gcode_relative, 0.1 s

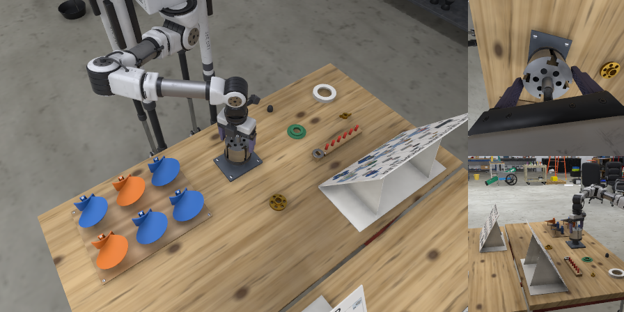R 651 -48 114, 1 1 -100, 90 44 1, 96. Base. Camera 1177 -411 952, -48 32 -82, 57 82 -1

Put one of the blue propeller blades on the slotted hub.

G91 G1 X0.1 Y-0.1 Z7.9
